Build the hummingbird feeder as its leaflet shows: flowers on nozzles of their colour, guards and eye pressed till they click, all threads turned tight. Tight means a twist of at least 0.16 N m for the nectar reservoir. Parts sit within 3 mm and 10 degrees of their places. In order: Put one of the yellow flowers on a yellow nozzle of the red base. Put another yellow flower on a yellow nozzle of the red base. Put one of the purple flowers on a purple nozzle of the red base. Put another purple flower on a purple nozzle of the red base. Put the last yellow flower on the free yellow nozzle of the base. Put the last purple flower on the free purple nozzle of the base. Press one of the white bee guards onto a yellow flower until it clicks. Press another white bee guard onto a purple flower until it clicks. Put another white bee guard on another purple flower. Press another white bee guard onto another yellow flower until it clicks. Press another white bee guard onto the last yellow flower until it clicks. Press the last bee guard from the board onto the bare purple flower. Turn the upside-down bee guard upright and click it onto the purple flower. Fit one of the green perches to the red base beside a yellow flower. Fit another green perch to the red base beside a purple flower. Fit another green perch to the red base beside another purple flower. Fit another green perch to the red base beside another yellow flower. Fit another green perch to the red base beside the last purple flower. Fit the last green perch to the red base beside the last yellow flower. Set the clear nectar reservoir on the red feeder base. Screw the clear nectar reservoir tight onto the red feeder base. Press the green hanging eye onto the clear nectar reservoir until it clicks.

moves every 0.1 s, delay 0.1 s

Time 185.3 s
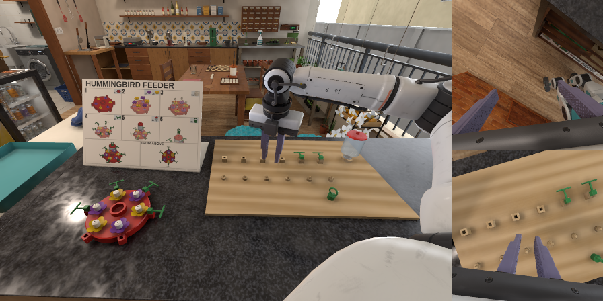C534 R539593376508598519592501460028e596532326 L379544215500600500576500566128e412492149 E460534

R555500529500477499500
R552500527500479499500
R541500522500484499500
R525500513500490499500
R512502507500495499500
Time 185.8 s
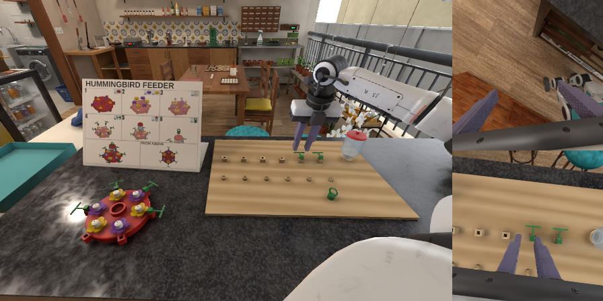C534 R565594390500598520600501496028e608542317 L379544215500600500576500566128e412492149 E460534

R504504503
R500504501
R499502500
hold
hold
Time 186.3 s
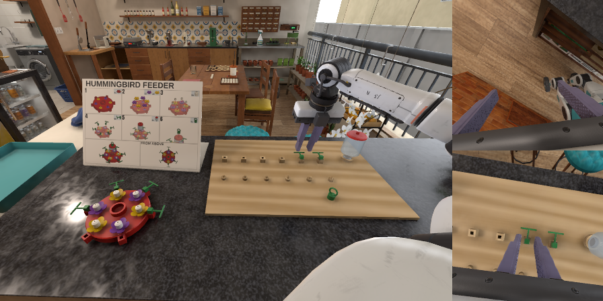C534 R567595391500598520600500499028e608542317 L379544215500600500576500566128e412492149 E460534

R500506500
R500512500
R500515500
R500514500
R500510500
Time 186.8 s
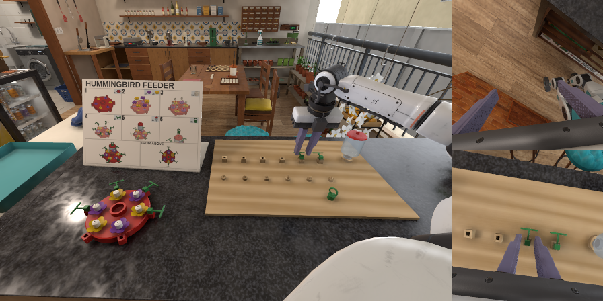C534 R567600391500598520600500499028e608543316 L379544215500600500576500566128e412492149 E460534

R500507500
R500503500
hold
R500500500500500500472
hold
hold
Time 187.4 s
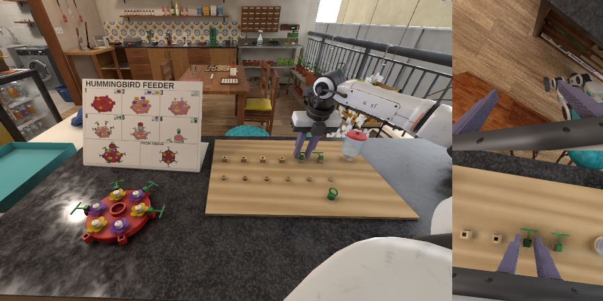C534 R567603391500598520600500499028e609543316 L379544215500600500576500566128e412492149 E460534

hold
hold
hold
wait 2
R500493500
R499486499
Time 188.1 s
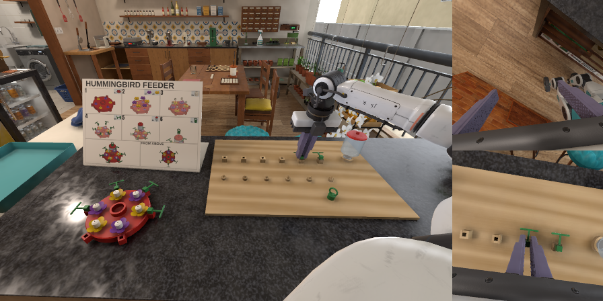C534 R567602391501598520600500499011e609543316 L379544215500600500576500566128e412492149 E460534

R497476498500502500500
R492471495500505500500
R478478486500513500500
R463490478500522500500
R453497472500529500500
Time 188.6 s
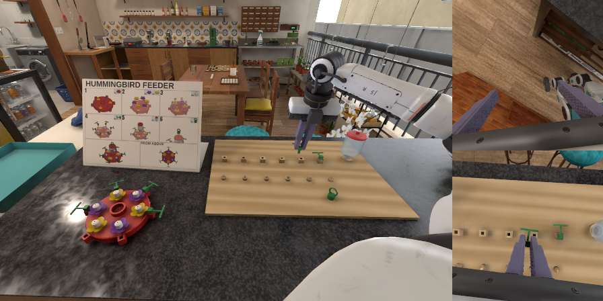C534 R560591387503598520599500484011e607541318 L379544215500600500576500566128e412492149 E460534

R448500467500532500500e477478518
R446500466500534500500e471471521
R445499466501535501500
R445501465500535501500
R445500464500534501500
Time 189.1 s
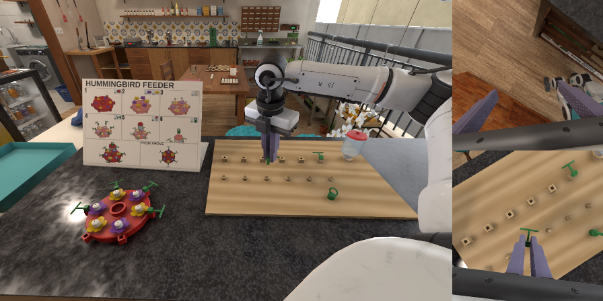C534 R531590369516597516571500430011e593529328 L379544215500600500576500566128e412492149 E460534

R444500464499534501500e447475517
R443500464499534501500
R443500465500535500500
R443501465500535500500
R442500464500534501500
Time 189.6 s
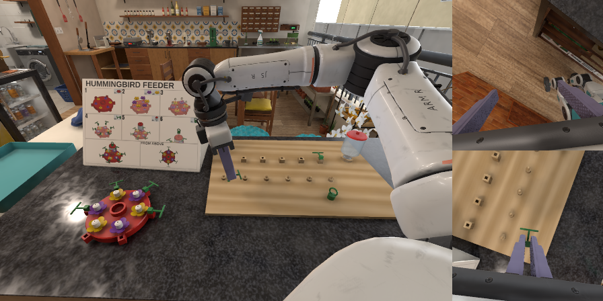C534 R501590349524597503514500401011e563517337 L379544215500600500576500566128e412492149 E460534

R442500464500534501500e447493497
R442500464500535501500e448494493
R442500465500535501500e450497490
R441500465499534501500e452501488
R441500465499534501500e454502485
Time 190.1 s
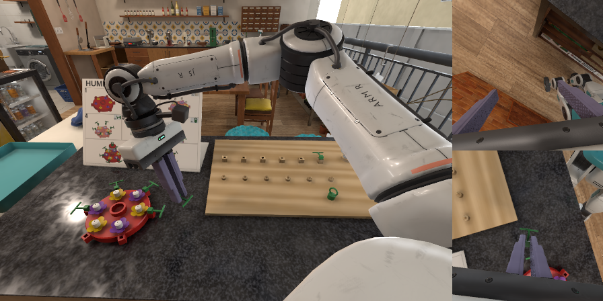C534 R470590329522597489451501413011e533514334 L379544215500600500576500566128e412492149 E460534

R443500466500534501500
R447501469500531501500
R459506477500523501500
R474512486500515501500
R488515494500508501500
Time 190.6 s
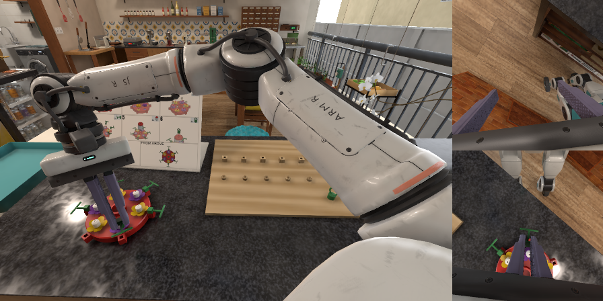C534 R444592312513597479414501449011e511516325 L379544215500600500576500566128e412492149 E460534

R496514499
R499508500
hold
R500500500
hold
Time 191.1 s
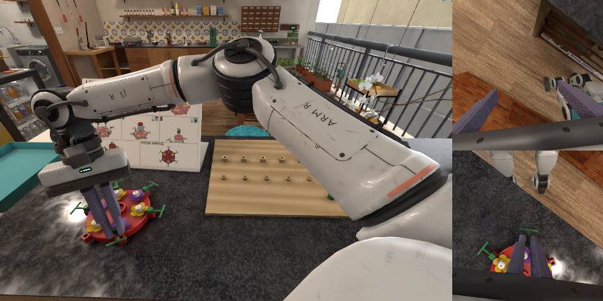C534 R442597311512597478412500453011e508519325 L379543215500600500576500566128e412492149 E460534

hold
R501501502499500500500
R501503502498499499500
R501505501
R500506500
R500505500
